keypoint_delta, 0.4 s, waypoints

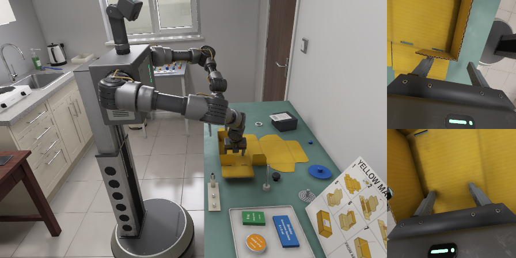R 168 811 1112, 2 93 38, 100 0 -5, 80. L 95 779 1274, 0 97 -26, -100 1 4, 80. Base. Camera 829, -3 50 87, 100 7 0

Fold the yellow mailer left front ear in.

R499514501495499498504500498 L491500460498499499498501499
